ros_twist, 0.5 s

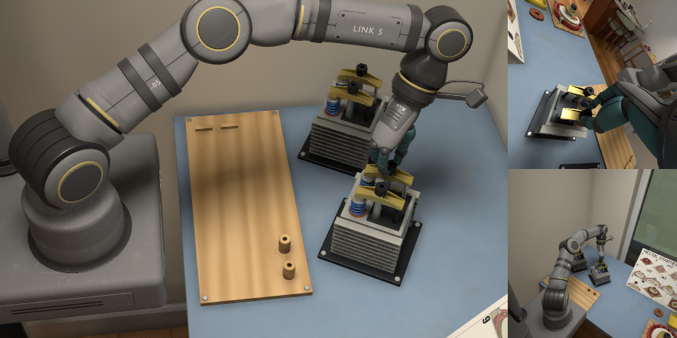R 526 42 166, 10 6 -99, -83 -55 -12, 5, tips 14 26 104, 15 51 106, 5 38 53. Base. Camera 230 -694 1071, 8 64 -77, 99 -12 0

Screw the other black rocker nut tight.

twist: {linear: {x: 0.000, y: 0.001, z: -0.001}, angular: {x: 0.00, y: 0.00, z: -0.43}}
gripper: {position: 0.000}
thumb: {thumb_x: 0.000, thumb_y: 0.000, thumb_z: 0.000}
index: {index_x: 0.000, index_y: 0.000, index_z: 0.000}
middle: {middle_x: 0.000, middle_y: 0.000, middle_z: 0.000}
cmd_vel: {linear: {x: 0.000, y: 0.000}, angular: {z: 0.000}}
